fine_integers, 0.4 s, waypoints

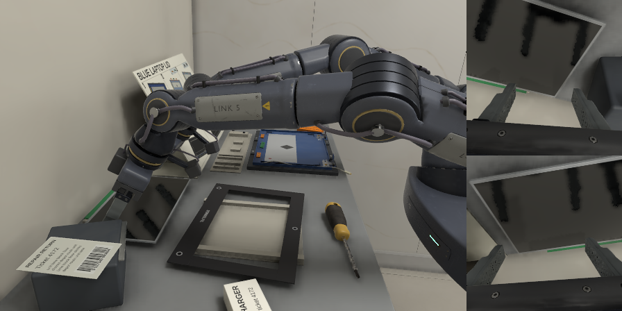R 786 -37 54, 56 -1 -83, 8 100 5, 108. L 796 136 56, 52 0 -85, -13 99 -8, 75. Base. Camera 528 688 396, 8 -92 -37, -100 -9 1
78561,-3718,5381,1216,25448,281,10782,79637,13555,5637,-1979,25852,-556,7469,0,0,0

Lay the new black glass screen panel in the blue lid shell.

78743,-4326,3423,1212,25448,273,10782,79827,13633,3430,-1978,25856,-550,7469,-35,-27,2
